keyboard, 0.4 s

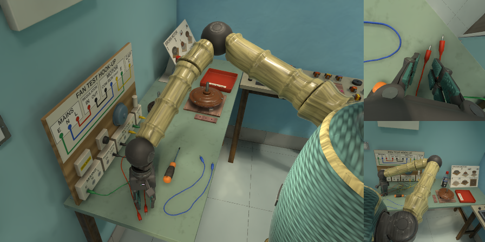R -109 815 534, 1 100 -5, -99 0 -15, 32. Camera 835, 2 65 76, 100 -2 0

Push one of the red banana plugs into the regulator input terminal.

> x20
